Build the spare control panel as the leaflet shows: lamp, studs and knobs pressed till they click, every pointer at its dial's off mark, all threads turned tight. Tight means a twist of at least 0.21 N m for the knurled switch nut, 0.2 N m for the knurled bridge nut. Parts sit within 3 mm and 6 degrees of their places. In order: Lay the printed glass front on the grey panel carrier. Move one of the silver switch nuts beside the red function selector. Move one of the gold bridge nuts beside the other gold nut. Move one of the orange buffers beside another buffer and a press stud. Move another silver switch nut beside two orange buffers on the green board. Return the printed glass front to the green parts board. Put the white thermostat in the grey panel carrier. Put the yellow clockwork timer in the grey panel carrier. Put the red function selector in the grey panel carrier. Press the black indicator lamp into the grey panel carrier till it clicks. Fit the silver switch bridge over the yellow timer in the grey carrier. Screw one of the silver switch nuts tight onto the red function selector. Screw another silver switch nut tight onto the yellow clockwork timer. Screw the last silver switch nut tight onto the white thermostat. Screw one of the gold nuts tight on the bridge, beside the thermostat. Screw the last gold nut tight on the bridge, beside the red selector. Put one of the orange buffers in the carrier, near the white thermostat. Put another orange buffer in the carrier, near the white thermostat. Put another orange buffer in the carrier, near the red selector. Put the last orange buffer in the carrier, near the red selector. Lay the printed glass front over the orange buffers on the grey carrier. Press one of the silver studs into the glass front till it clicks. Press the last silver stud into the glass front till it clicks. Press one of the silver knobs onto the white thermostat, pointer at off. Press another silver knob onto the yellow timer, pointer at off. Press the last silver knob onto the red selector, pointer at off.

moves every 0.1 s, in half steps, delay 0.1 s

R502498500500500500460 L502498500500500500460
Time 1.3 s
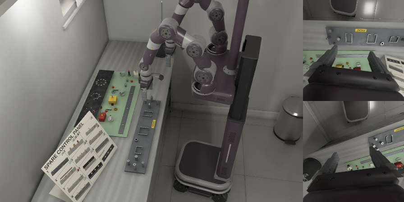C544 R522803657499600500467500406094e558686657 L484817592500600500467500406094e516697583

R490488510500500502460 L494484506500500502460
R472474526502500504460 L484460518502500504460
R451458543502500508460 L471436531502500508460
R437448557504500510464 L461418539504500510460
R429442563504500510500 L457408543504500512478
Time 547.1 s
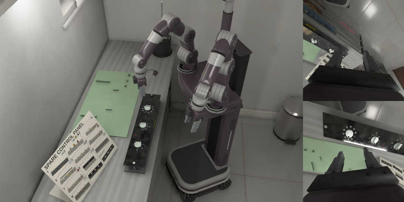C544 R475812594499600500525500403060e520714627 L540794506481598493535500406060e583702561

hold
hold
hold
L500500503
hold
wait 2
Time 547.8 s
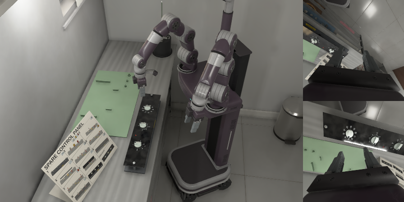C544 R475812594499600500524500403060e520714627 L540795506481598493535500406060e583702561

hold
hold
hold
hold
hold
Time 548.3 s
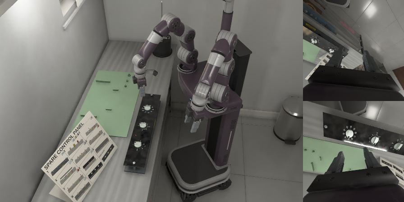C544 R475812594499600500524500403060e520714627 L540795506481598493535500406060e583702561

done
